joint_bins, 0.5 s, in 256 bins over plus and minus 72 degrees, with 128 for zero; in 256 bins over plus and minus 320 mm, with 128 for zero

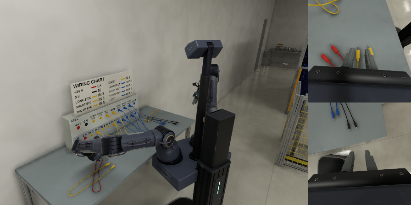R joints -52 18 -96 107 -152 -51 111, 406 -406 255, 37 7 -93, 20 -98 0, 26. L joints 95 57 65 83 -27 80 -114, 329 467 71, 11 -70 -71, -99 -15 0, 26. Torso joints 531. Base. Camera -727 824 890, 76 -53 -37, -57 -82 2

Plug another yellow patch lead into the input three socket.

128 128 128 128 128 128 128 61 127 130 127 128 127 126 127 59 128 128 128 128
